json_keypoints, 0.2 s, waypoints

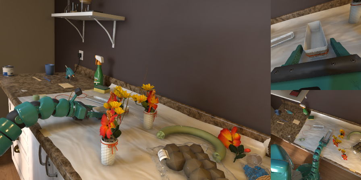R 607 329 31, 72 65 -24, 67 -75 0, 84. Camera 823 -552 380, -6 97 -25, 99 9 9
{"arm": {"points": [519.8, 251.8, 59.9, 572.0, 368.1, 30.8, 641.2, 290.8, 30.9]}}

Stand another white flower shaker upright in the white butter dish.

{"arm": {"points": [519.5, 251.9, 60.0, 570.5, 369.6, 31.2, 642.3, 289.4, 31.5]}}
